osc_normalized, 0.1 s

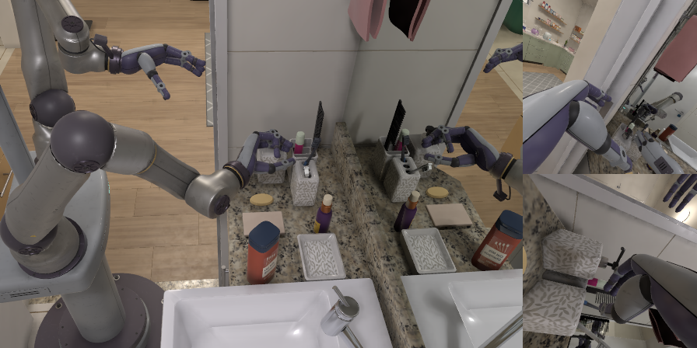R 606 -128 144, 97 10 -22, -4 97 25, 23, tips 17 32 137, 24 71 138, 5 71 138, -11 31 88. L 379 42 263, 69 -63 -36, -71 -69 -14, 106, tips 17 12 136, 28 -115 137, 6 -116 138, -18 -116 134. Camera 353 -892 883, 17 68 -71, 98 -20 5

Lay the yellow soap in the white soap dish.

[-0.039, -0.030, -0.012, 0.058, 0.105, -0.111, 0.56, 0.000, 0.000, 0.000, 0.000, 0.000, 0.000, 0.000, 0.000, 0.000, 0.000, 0.000, 0.000, 0.000, 0.000, 0.000, 0.000, 0.000, 0.000, -1.00, 0.000, 0.000, 0.000, 0.000, 0.000, 0.000, 0.000, 0.000, 0.000, 0.000, 0.000, 0.000]
